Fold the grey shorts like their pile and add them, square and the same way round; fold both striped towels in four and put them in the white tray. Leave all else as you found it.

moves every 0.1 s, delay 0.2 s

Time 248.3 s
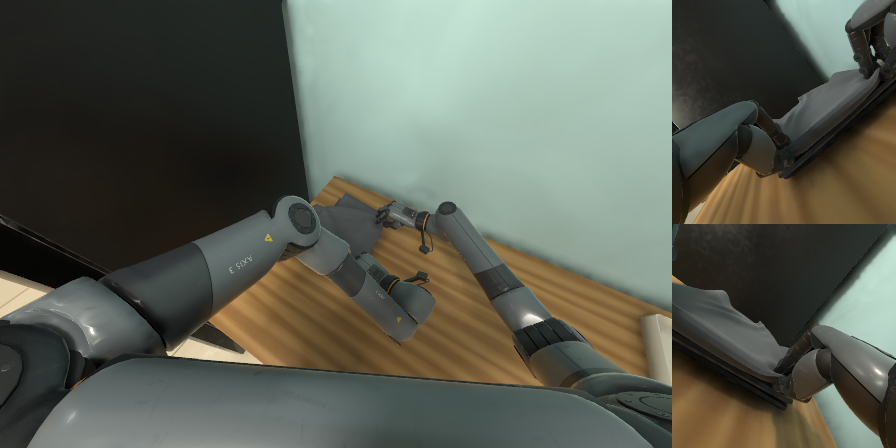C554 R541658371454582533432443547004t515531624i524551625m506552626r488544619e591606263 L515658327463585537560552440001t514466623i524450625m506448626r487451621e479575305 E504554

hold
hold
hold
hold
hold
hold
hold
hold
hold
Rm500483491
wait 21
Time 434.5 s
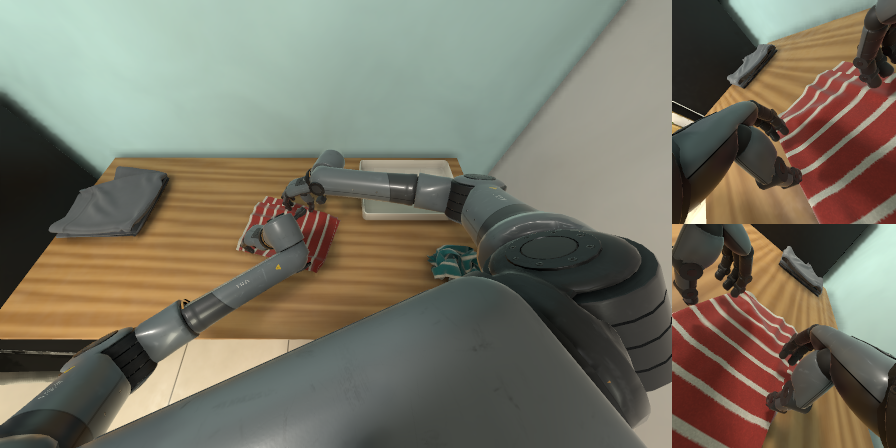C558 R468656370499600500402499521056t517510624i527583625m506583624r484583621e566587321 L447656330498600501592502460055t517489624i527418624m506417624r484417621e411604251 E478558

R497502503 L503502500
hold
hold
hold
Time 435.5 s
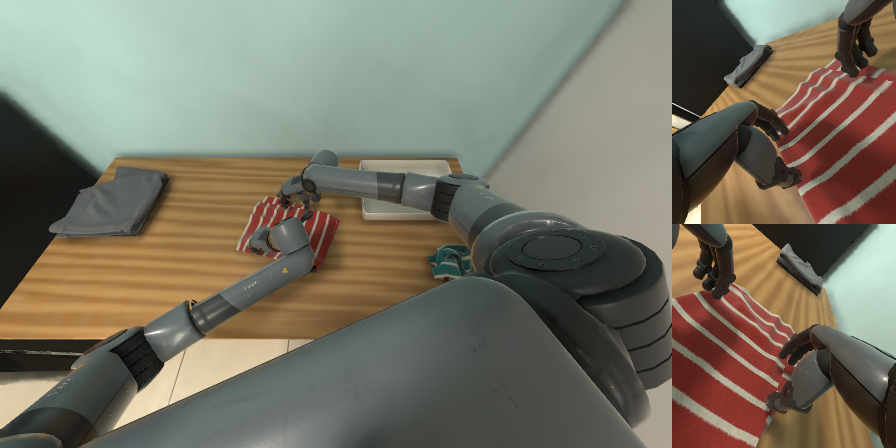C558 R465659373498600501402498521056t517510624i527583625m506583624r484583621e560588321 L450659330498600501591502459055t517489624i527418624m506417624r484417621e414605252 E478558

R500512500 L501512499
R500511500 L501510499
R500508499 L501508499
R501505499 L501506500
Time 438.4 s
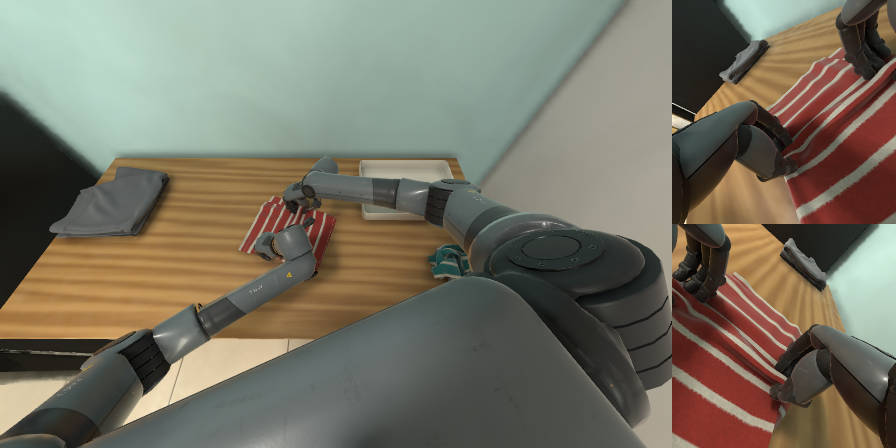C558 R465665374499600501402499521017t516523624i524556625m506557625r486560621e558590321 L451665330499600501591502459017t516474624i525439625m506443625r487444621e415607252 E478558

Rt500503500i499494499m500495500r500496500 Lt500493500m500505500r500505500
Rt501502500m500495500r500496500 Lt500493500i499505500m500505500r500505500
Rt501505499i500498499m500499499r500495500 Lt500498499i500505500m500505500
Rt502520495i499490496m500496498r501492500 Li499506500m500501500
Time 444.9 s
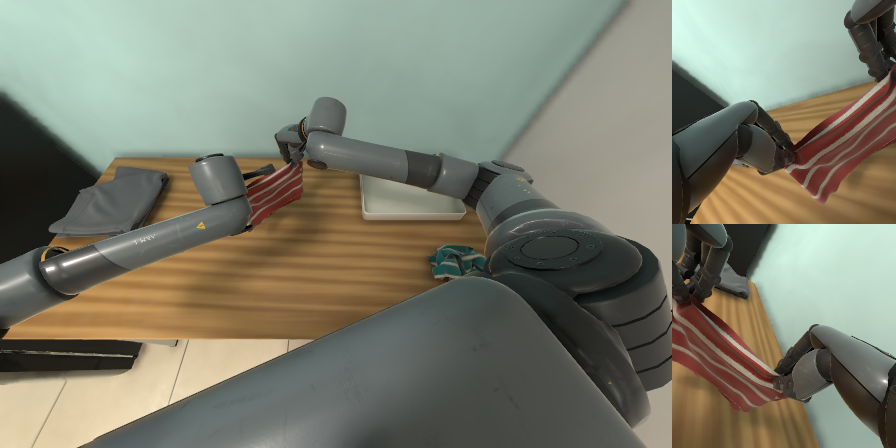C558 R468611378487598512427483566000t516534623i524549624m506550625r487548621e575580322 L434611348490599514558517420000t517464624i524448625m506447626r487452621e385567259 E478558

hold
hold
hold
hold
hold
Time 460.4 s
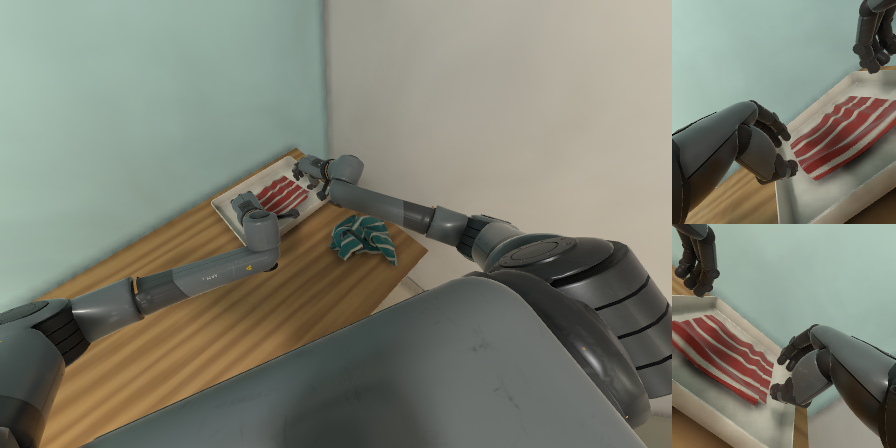C558 R474639385473593523430464562030t517523624i526570624m506570624r485570621e576599305 L437638351479594528556535425031t517477623i526430624m506430624r485429621e395585259 E478558

R505484499496499495500 L501484495495500497500
R503490499497499497500 L500490497497499498500
R502495500
L500499500499500500500
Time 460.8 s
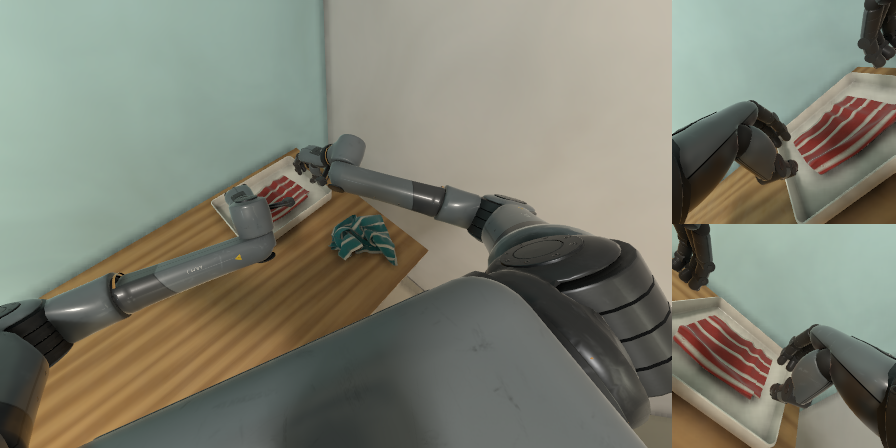C558 R477630384481597516427475563030t517523624i526570624m506570624r485570621e580590312 L438630347485597520558525423031t517477623i526430624m506430624r485429621e392582258 E478558

hold
hold
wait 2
R503499497t500494500i501506500m500506500r499507500 L501500499500501500500t500505500i500495500m500495500r500495500
R507498494500498499500t500493500i501507500m500507500 L501499499500502500500
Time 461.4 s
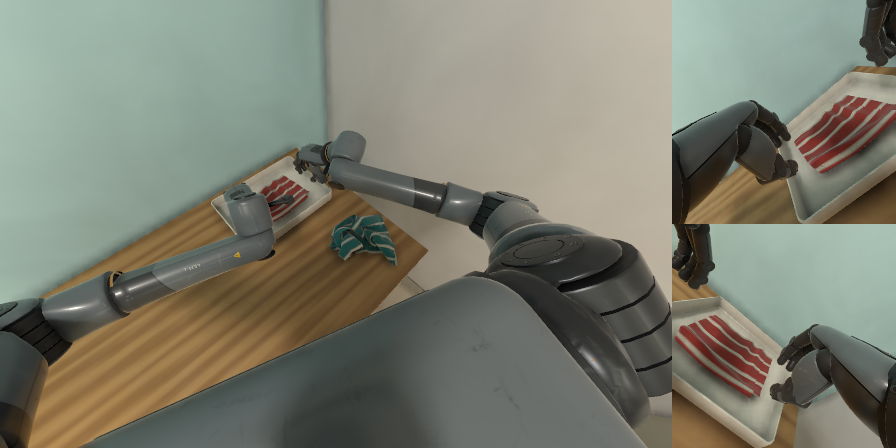C558 R478630384482597516427476563030t517523624i526570624m506570624r485570621e580590312 L438629347485597519558524422031t517477623i526430624m506430624r485429621e392582258 E478558

R513496490499496499500 L502498498499504499500
R519495486498495498500 L504497496499506499500
R524494483498494498500 L504496495499508499500
R528495480498493498500 L505496494498509499500e491491495
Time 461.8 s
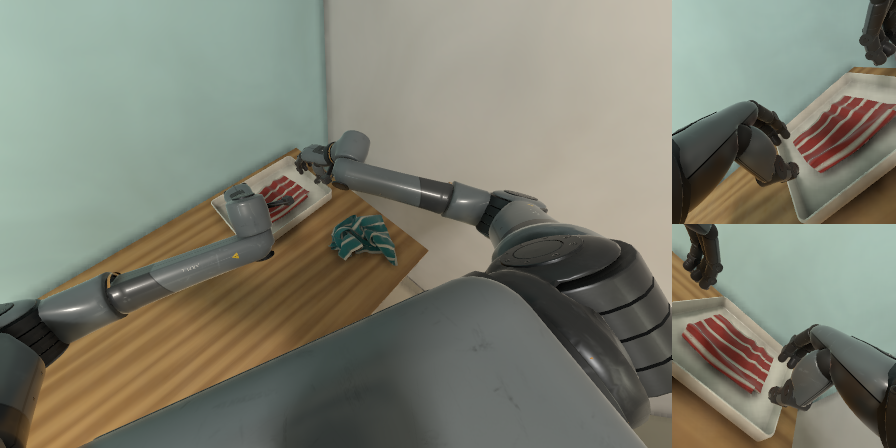C558 R481629381482597515424477561042t517518624i526576624m506576624r485576621e584588311 L439629347486597519556523420039t517481623i526425624m506426624r485425621e392581257 E478558

R530495477498492497500 L506496494498510499500e491490495
R531496475498491496500 L507496494498511499500
R531498475497491496500 L507496493498511499500
R531499475497491497500 L507497493498510499500
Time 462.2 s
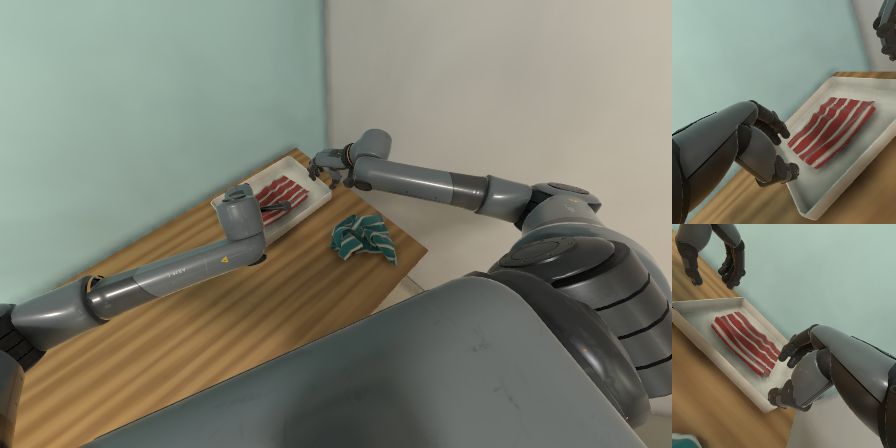C558 R492626372484598511418481553044t517517623i526577624m506577624r485577621e596578307 L442627344490598518545521413040t517482623i526425624m506425624r485425621e388578255 E478558

R531499474498491497500 L507497493498510499500
R531499473498491497500 L507497494498511499500
R530500473498491497500 L508498494498511499500
R530503473498492497500 L507499493498511499500
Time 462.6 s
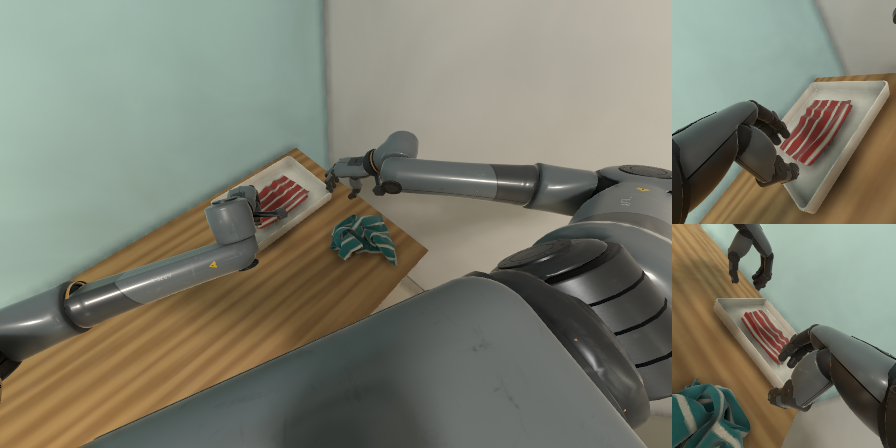C558 R506626361488599507410487542044t517517623i526577624m506577624r485577621e607562301 L445626341494598516530517406040t517482623i526425624m506425624r485425621e385575252 E478558

R530505472498492497500 L508499493498511499500
R530507472498492497500 L508499493498511500500
R530510472499492498500 L510500493498511500500e496491499
R530512472499491498500 L510500493499510500500
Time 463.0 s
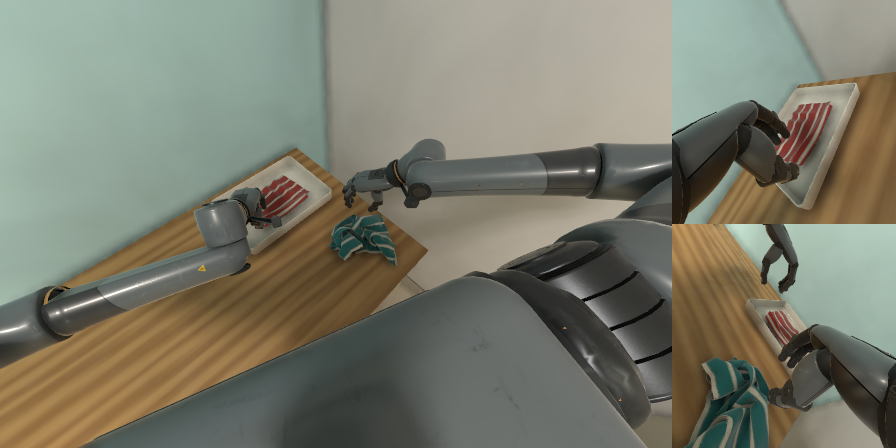C558 R519627348492600503405491530044t517517623i526577624m506577624r485577621e612542295 L448626338498599514514514402040t517482623i526425624m506425624r485425621e382572250 E478558

R528513472499491497500 L510500493499510500500
R526514474499492497500 L511500493498511500500
R524516476499492497500 L511500493498511500500
R522518478499492498500 L511500494499511500500
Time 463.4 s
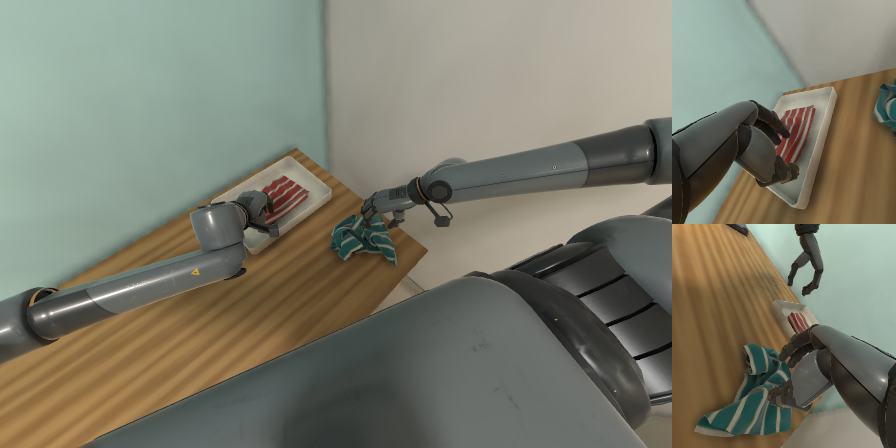C558 R532632335495600502402495517044t517517623i526577624m506577624r485577621e611527291 L453626335500599512497512401040t517482623i526425624m506425624r485425621e381570249 E478558

R519520481499492498500 L511500494499510499500
R515522484499493499500 L510499494499508499500
R512522487499495499500 L508499495499507500500
R509519490500496499500 L507500496499506500500
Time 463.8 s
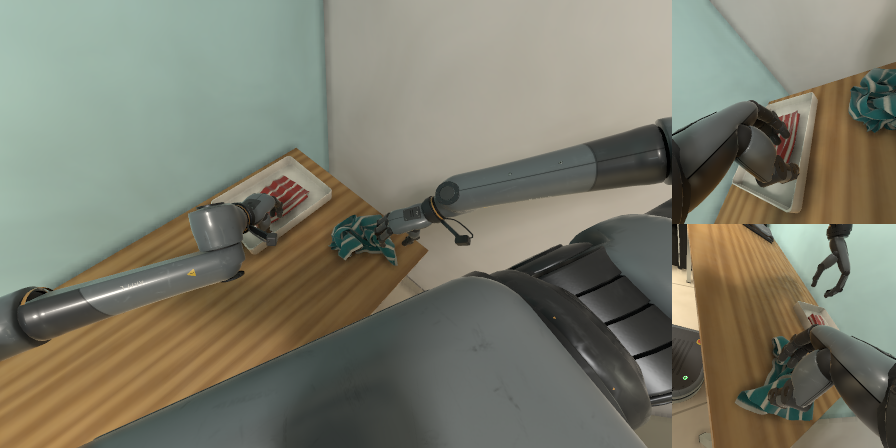C558 R543641325499600500400499504044t517517623i526577624m506577624r485577621e611526291 L459626332502599510479510403040t517482623i526425624m506425624r485425621e380567249 E478558

R506514494500497499500 L505500498499504500500
R504508496500498499500 L503500498500503500500
R502503498
R500501499
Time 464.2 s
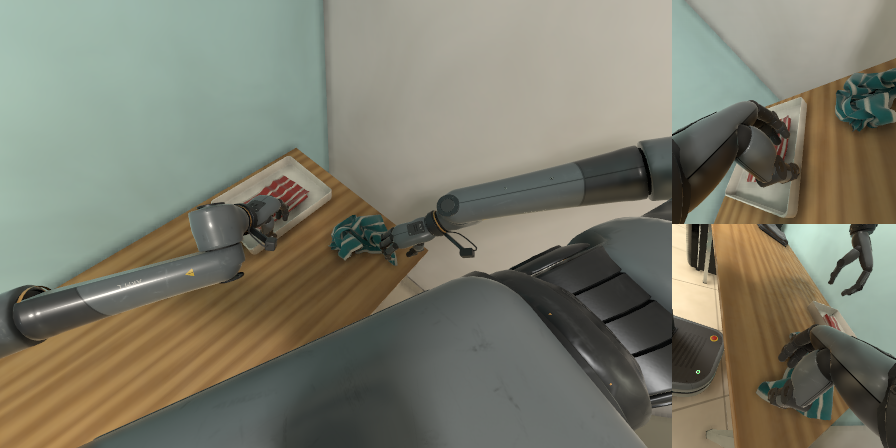C558 R546649321500600500400500499044t517517623i526577624m506577624r485577621e612531291 L461626330502600508472509404040t517482623i526425624m506425624r485425621e380567250 E478558

hold
hold
R498502502t500504500i500498500m500497500r500497500
R494506504t500506500i500496500m500495500r500494500
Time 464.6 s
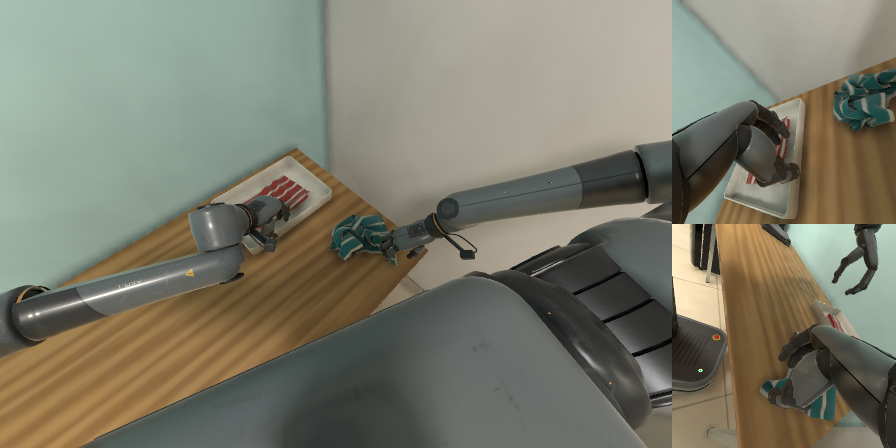C558 R547650321500600500400500498044t517517623i526577624m506577624r485577621e613531291 L461626330503600509471509405040t517482623i526425624m506425624r485425621e380567249 E478558

R492510504
R492512504i500496500m500496500
R494513503t500504500i500498500m500499500
R497514502t501515497i499493499m500496499
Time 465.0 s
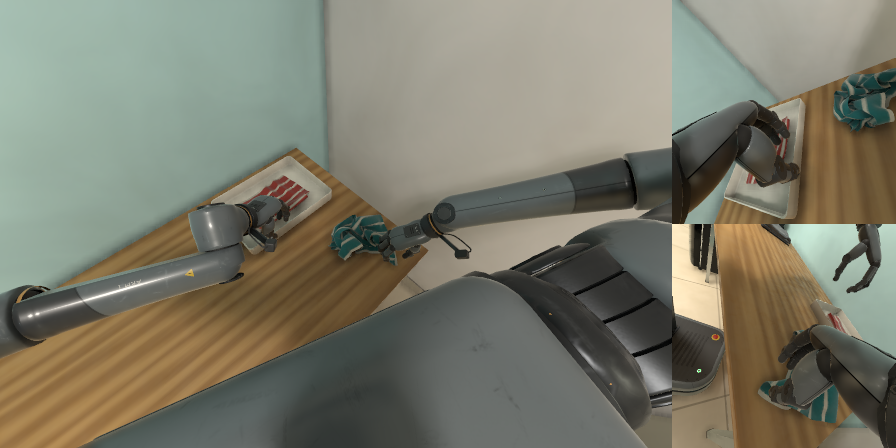C558 R544653322500600500400500498035t517522624i526574624m506573624r485572621e614538291 L461626330503600509471509405040t517482623i526425624m506425624r485425621e380567249 E478558

R498515501t500501500i500500501m500499500 L500500500
R498515500t500497500i500500501
R499513500i500502501
R500510500
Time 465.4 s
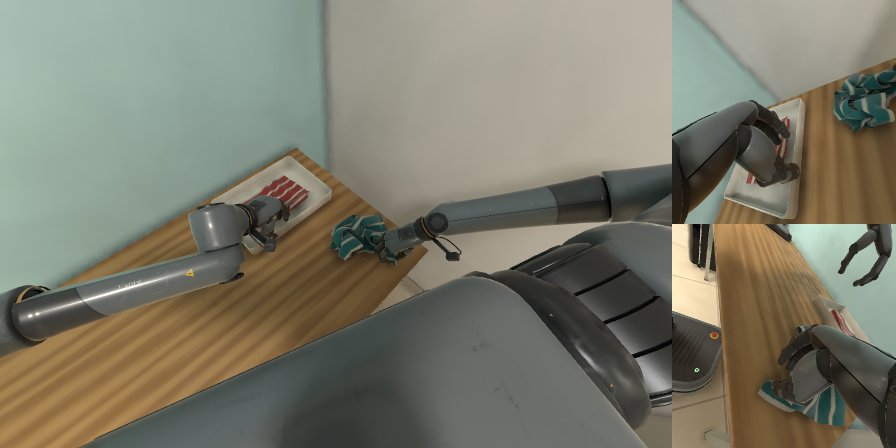C558 R543659323500600500400500498024t517529623i526570625m506570624r485571621e614546292 L461626330503600509471509405040t517482623i526425624m506425624r485425621e380567249 E478558

Rm500501500
R500501499
hold
hold
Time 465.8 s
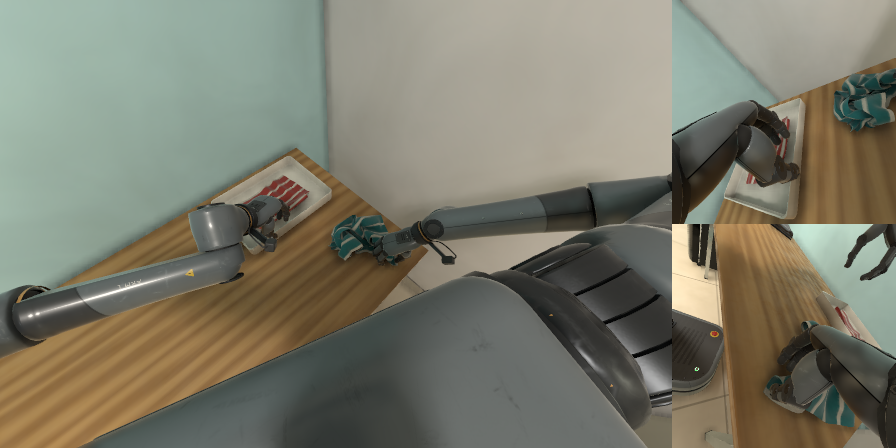C558 R542663323500600500400500498031t517523623i526571625m506571624r485571621e614549291 L461626330503600509471509405040t517482623i526425624m506425624r485425621e380567249 E478558

R500502500
R500504501e499501503
R500504501
R500504501
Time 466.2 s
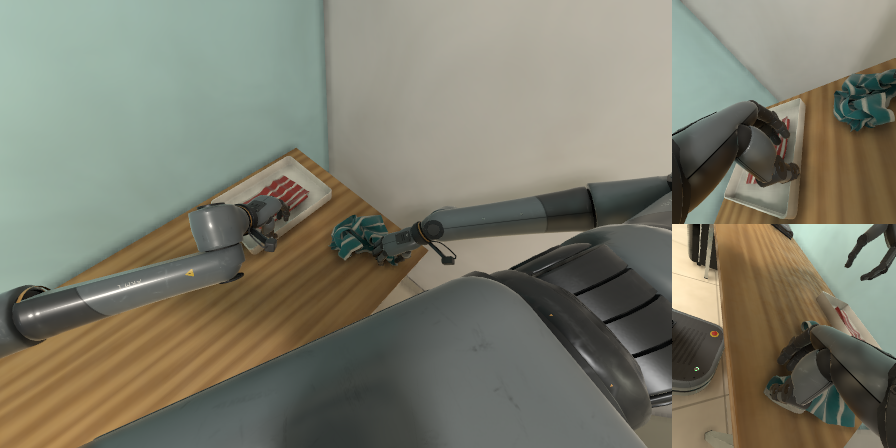C558 R542664323500600500400500498032t517523623i526571625m506571624r485571621e614549292 L461626330503600509471509405040t517482623i526425624m506425624r485425621e380567249 E478558

R500505501
R500504501
hold
hold
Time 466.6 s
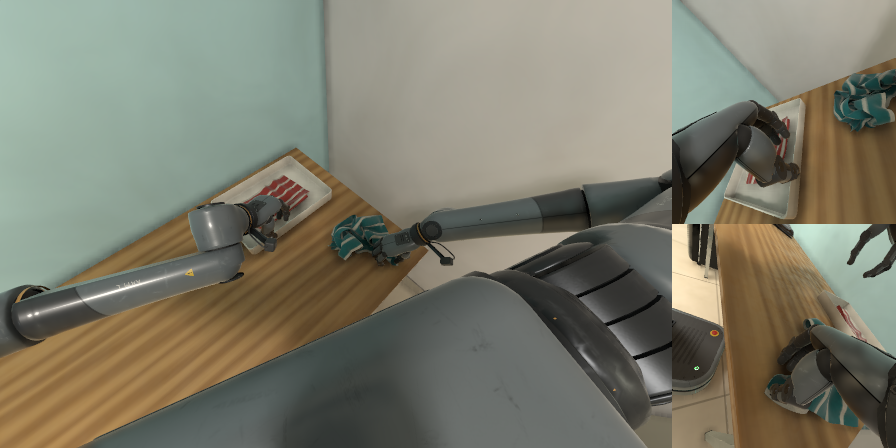C558 R542665323500600500400500498032t517523623i526571625m506571624r485571621e614551292 L461625330503600509471509405040t517482623i526425624m506425624r485425621e380566249 E478558

Rt500504500i499494499m500495500r501494500
hold
Rr501494500
Rt500503500i500496500m500495500r501494500
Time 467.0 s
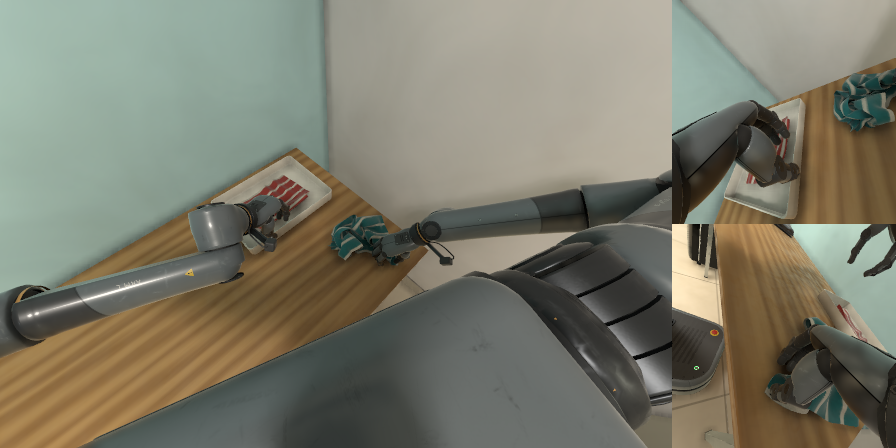C558 R542665324500600500400500499026t517525623i525567624m506568624r486567621e614551292 L461625330503600509471509405040t517482623i526425624m506425624r485425621e380566249 E478558

Rt500503500m500495500r501494500
Rt500504500i500497500m500495500r501494499
Ri500496500m500495500r501494499
Rt500504500i500496500m500495500r501494500
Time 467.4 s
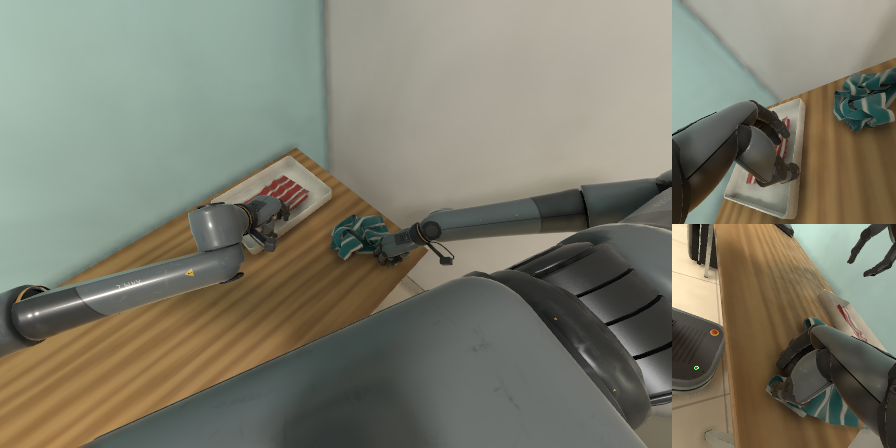C558 R542665324500600500400500499020t517527623i525563624m506563624r486561621e614551292 L461625330503600509471509405040t517482623i526425624m506425624r485425621e380566250 E478558

Rt500504500i500496500m500495500
Rt500505500i500496500m500495500r500495500
Rt500505500i500496500m500495500r501494500
Rt500505500i500496500m500495500r501494500
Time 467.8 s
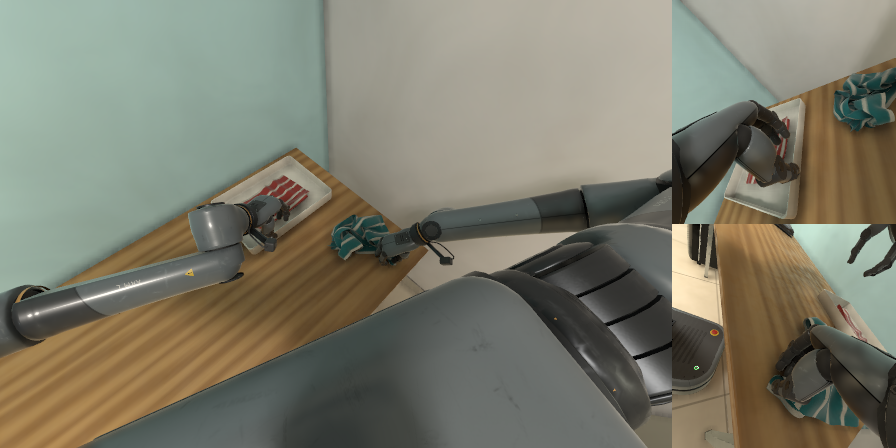C558 R542665324500600500400500499010t517531624i525559624m506557625r487554621e614551292 L461625330503600509471509405040t517482623i526425624m506425624r485425621e380566250 E478558

Rt500505500i500496500m500495500
Rt500506500i500495500m500495500
Rt500506499i500495500m500494499
Rt500502499i499494499
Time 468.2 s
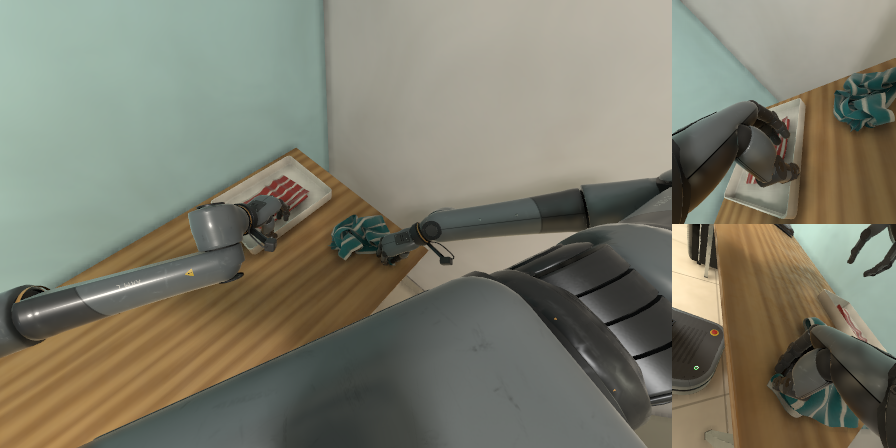C558 R542665324500600500400500499004t517534624i524555625m506553625r487549621e614551293 L461625330503600509471509405040t517482623i526425624m506425624r485425621e380566250 E478558

Rt500504499m500497499
Rt502520494i499491496m500493496
Rt504535486i499484492m500489494r500499500
Rt506545477i498478488m500486492
Rt505537479
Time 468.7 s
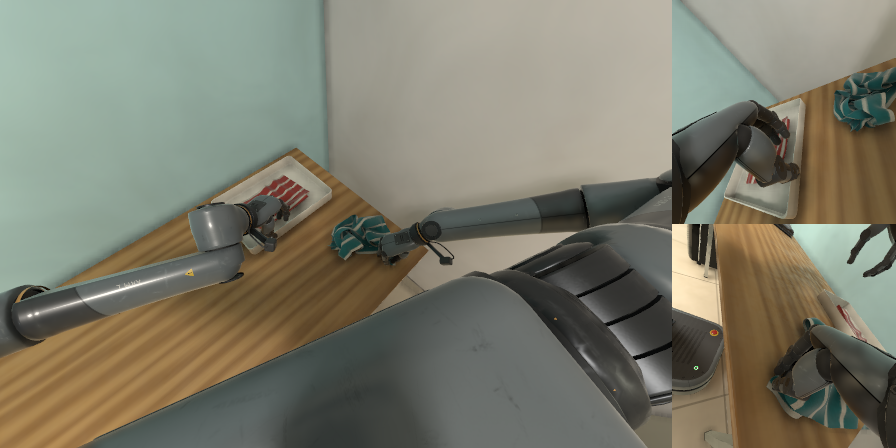C558 R542665324500600500400500499002t517533624i524551625m506551626r487548621e614551293 L461625330503600509471509405040t517482623i526425624m506425624r485425621e380566250 E478558

hold
Ri498480489m500487493
Ri498479489
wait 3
Rt507536479
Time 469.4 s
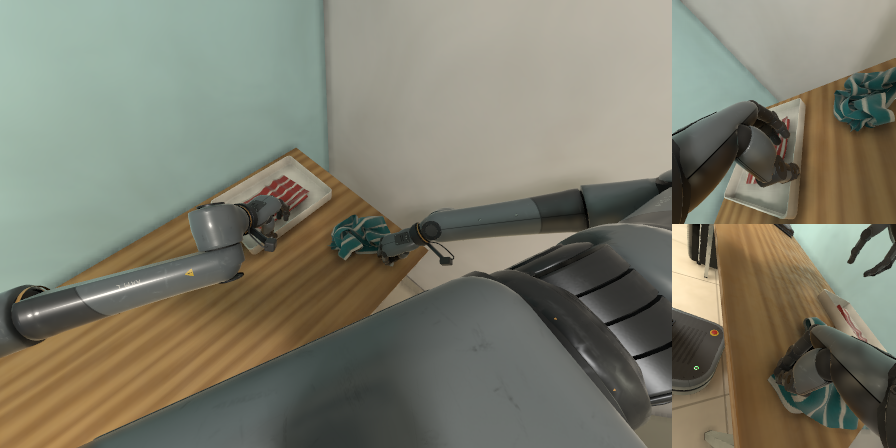C558 R542665323500600500400500498000t516542622i524549624m506549625r487547621e614551292 L461625330503600509471509405040t517482623i526425624m506425624r485425621e380566249 E478558

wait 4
R499498500
R498494500
R497489502
R497485503m500486492
R496483502
R496483502
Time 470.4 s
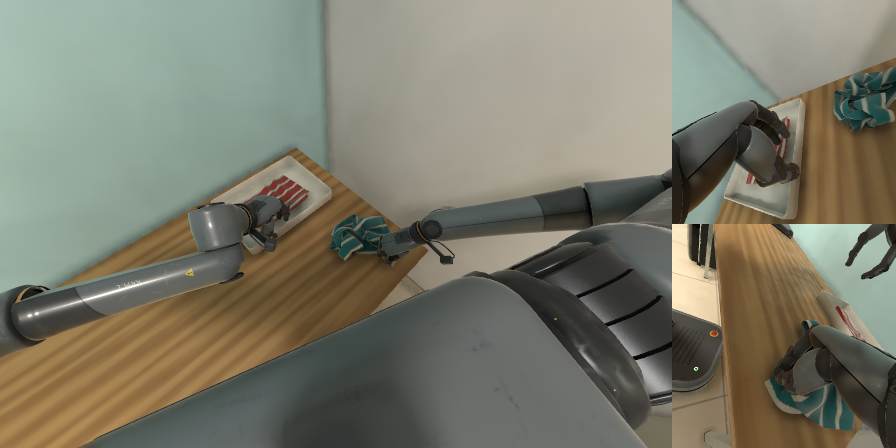C558 R541662324500600500400500498000t516543622i524549624m506549625r487547621e614547293 L461625330503600509471509405040t517482623i526425624m506425624r485425621e380566249 E478558

R496486502
R497490501
hold
hold
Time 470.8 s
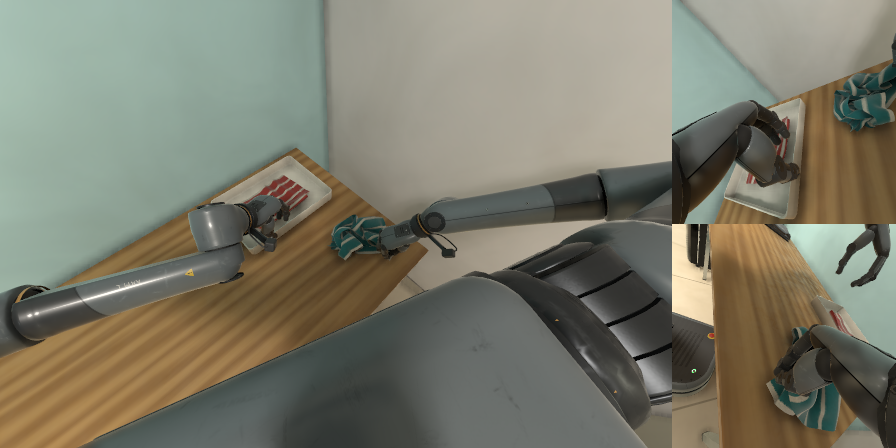C558 R540656325500600500400500499000t516543622i524549624m506549625r487547621e614543293 L461625330503600509471509405040t517482623i526425624m506425624r485425621e380566249 E478558

R500500500
hold
R500499500 Lt500503500i500497500m500497500r500497500
R499496501500500501500 L498499499499500499500t500508500i501492500m500491500r499492500
R498492503 L496498498499499498500t500514500i501487500m500486500r499487500
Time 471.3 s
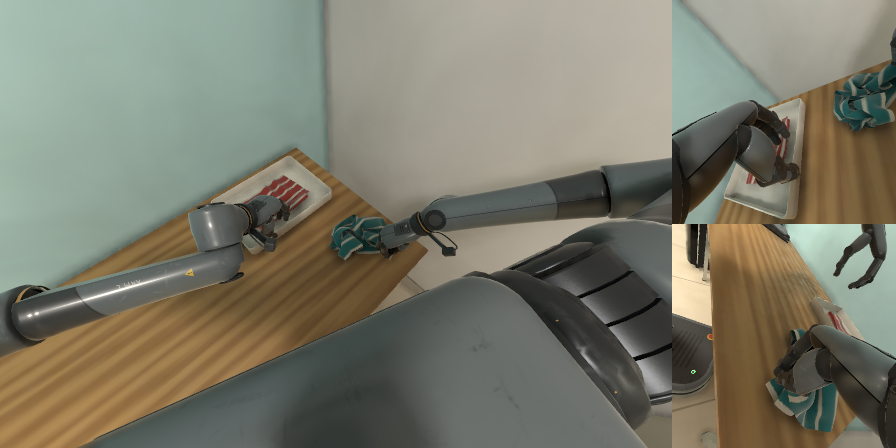C558 R540654325500600500400500498000t516543622i524549624m506549625r487547621e614542293 L461625330503600509471509405040t517482623i526425624m506425624r485425621e380566249 E478558

R496486505500500501500 L493496497499498497500i501488500m500488500r499488500
R495480508500501502500 L489495496499498495500t500508500
R493473510500502503500 L486493495499498493500
R492468511500501504500 L483491493498497492500e491484481
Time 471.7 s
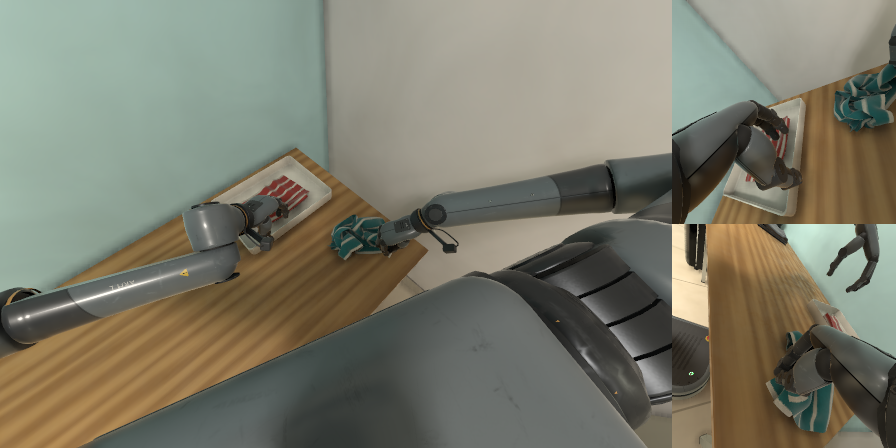C558 R539651326499600500400499498000t516543622i524549624m506549625r487547621e613540293 L460624329505600507473509404064t517493623i527413625m506413625r484413621e379565247 E478558

R491465511500501504500 L482491492498497492500e491482479
R490462513500502504500 L482491492498497491500
R490461513500502504500 L482491492498497490500
R490461512499501504500 L482491492498496490500
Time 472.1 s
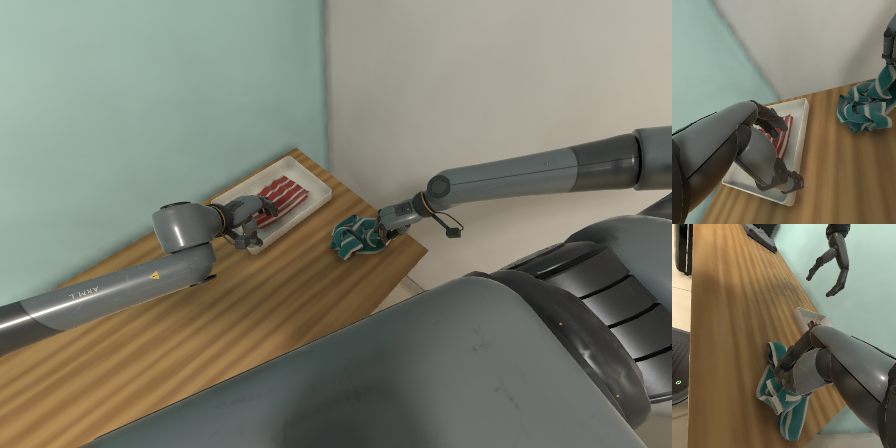C558 R535637331493600500400493501000t516543622i524549624m506549625r487547621e612530292 L453621326516599506477509403070t516496623i527410625m506410624r484410621e375559239 E478558

R490460511499502505500 L482492493497496490500
R490459511500502506500 L482493492497497490500
R490460509500502507500 L483493492498497491500
R489460508500503507500 L485493492498497491500
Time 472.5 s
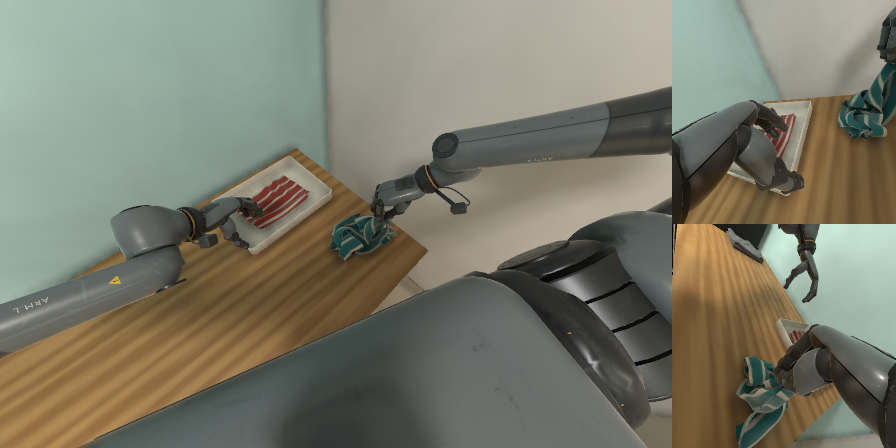C558 R530617337486599501401486504000t516543622i524549624m506549625r487547621e608517289 L445617323533594503485508402070t516496623i527410625m506410624r484410621e372550226 E478558

R488460506500503507500 L485494493498496491500
R486461504500502507500 L485494492498496491500
R485461503501502507500 L487495492498497490500
R484460501501503508500 L487495493499497490500
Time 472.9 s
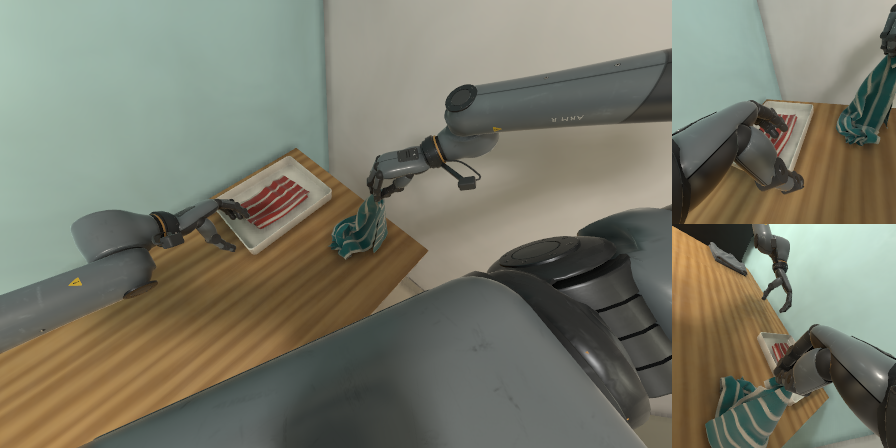C558 R524599340476597502403476508000t516543622i524549624m506549625r487547621e608512283 L439614319546589502491507401070t516496623i527410625m506410624r484410621e372543219 E478558

R483460501500503508500 L486495492499496490500
R482461501500502507500 L486495492499496491500
R482463501501503507500 L486496493499496491500
R482464500501503507500 L487496494498496491500
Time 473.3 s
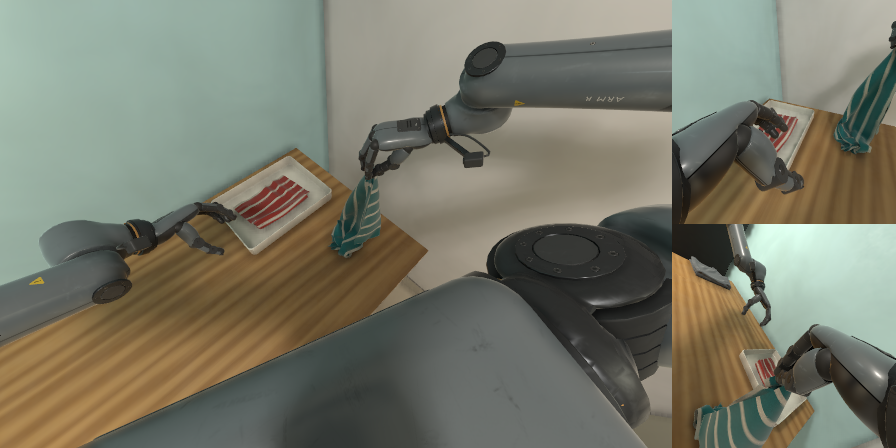C558 R518583340466594504407466511000t516543622i524549624m506549625r487547621e610514278 L434612316557582503497506400070t516496623i527410625m506410624r484410621e373537215 E478558

R482465499501503507500 L488496493498496491500
R481465498501503508500 L489497492498497491500
R479467497501503507500i498478488 L490498493498497491500
R479470496501503506500 L491497494499497491500
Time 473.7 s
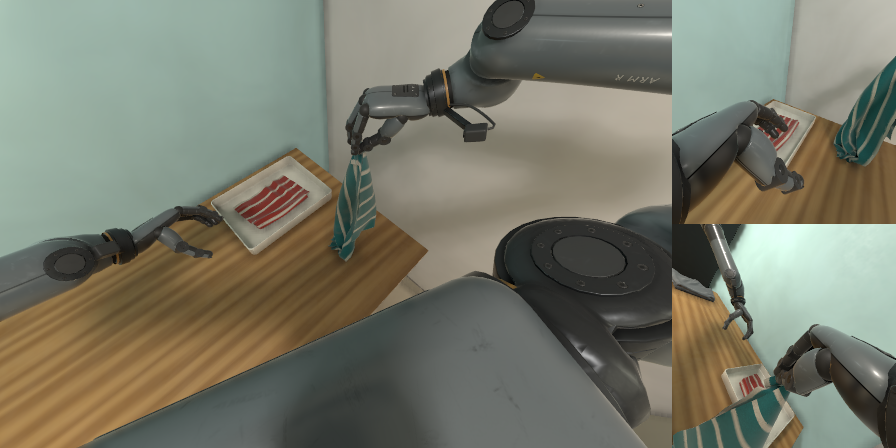C558 R509567340457590507411457515000t516543622i524549624m506549625r487547621e612515275 L428610313568573506504505400070t516496623i527410625m506410624r484410621e374533211 E478558

R480473495501502506500 L492498494499497492500
R482476495501502506500 L493498495499498493500
R485481496501502505500 L495498496499498494500
R488485497501502504500 L496499497499498495500
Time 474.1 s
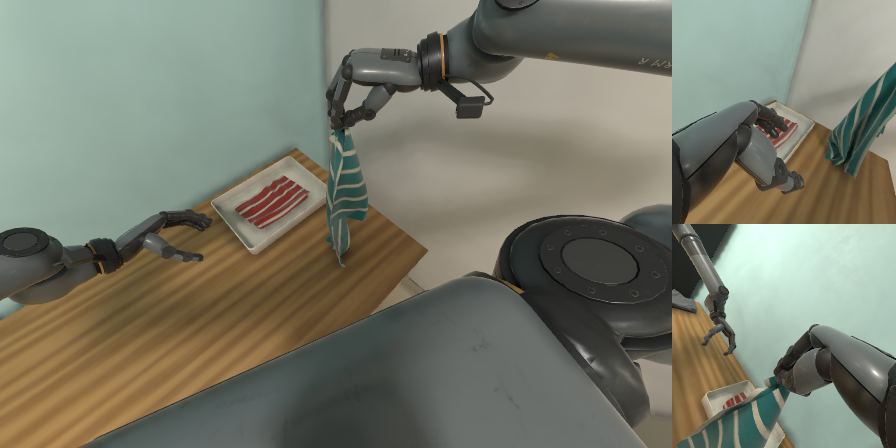C558 R500553339449585510416448517000t516543622i524549624m506549625r487547621e612516276 L425608310577564508509502400070t516496623i527410625m506410624r484410621e375534208 E478558

R492489498 L497500498
R495493498 L499500498500500498500
R497497499501500501500
R499499500
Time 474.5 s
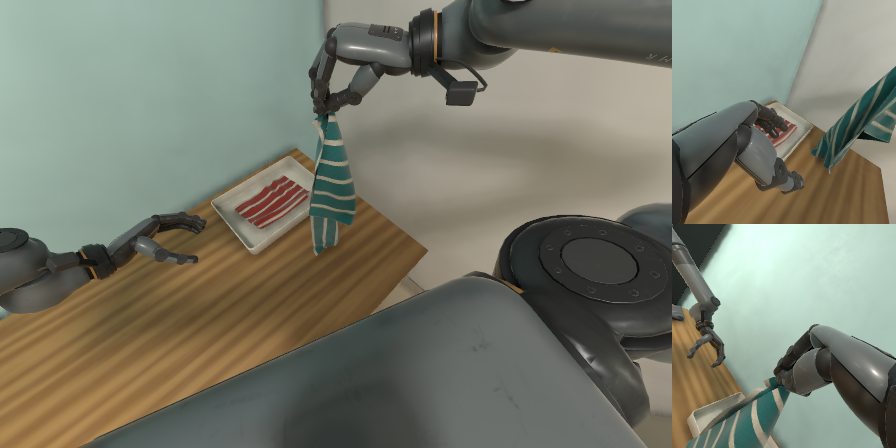C558 R494545337445582513420443519000t516543622i524549624m506549625r487547621e612515277 L423607309581558510512500401070t516496623i527410625m506410624r484410621e375534206 E478558

R500500500500500501500 L500500500
hold
hold
hold
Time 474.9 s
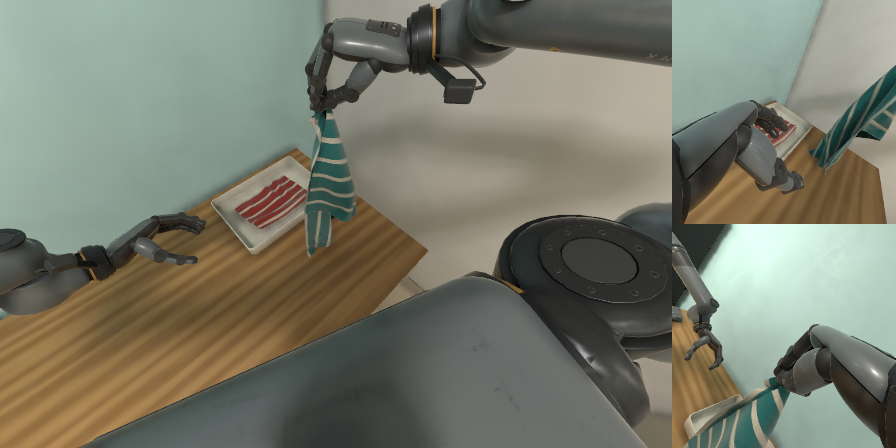C558 R494545337444582513420442519000t516543622i524549624m506549625r487547621e612516277 L423607309581557510512500401070t516496623i527410625m506410624r484410621e375534206 E478558

hold
hold
hold
hold
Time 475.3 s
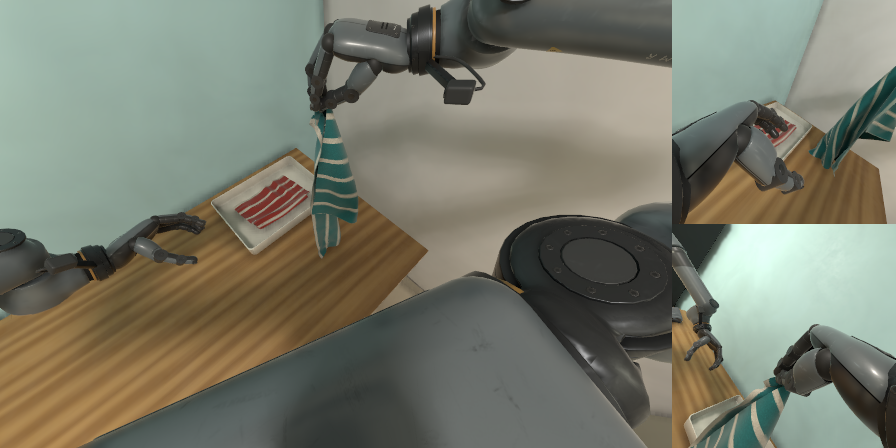C558 R494545337444582513420442519000t516543622i524549624m506549625r487547621e612516277 L423607309581557510512500401070t516496623i527410625m506410624r484410621e375534206 E478558

hold
hold
hold
hold
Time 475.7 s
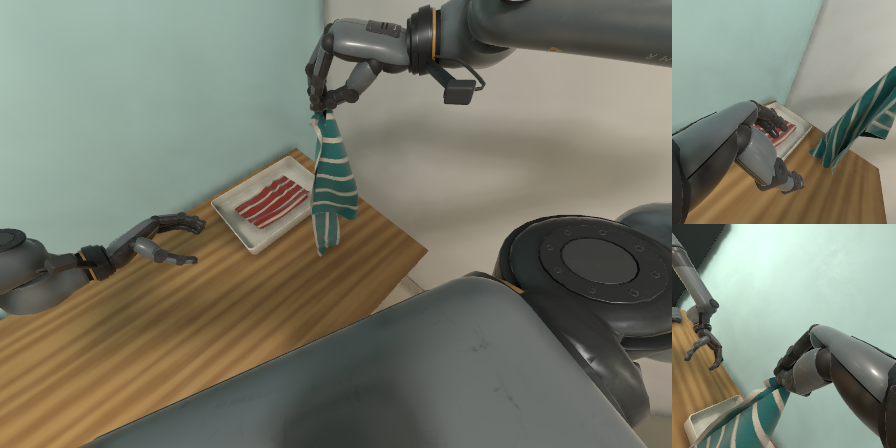C558 R494545337444582513420442519000t516543622i524549624m506549625r487547621e612516277 L423607309581557510512500401070t516496623i527410625m506410624r484410621e375534206 E478558

hold
hold
hold
hold
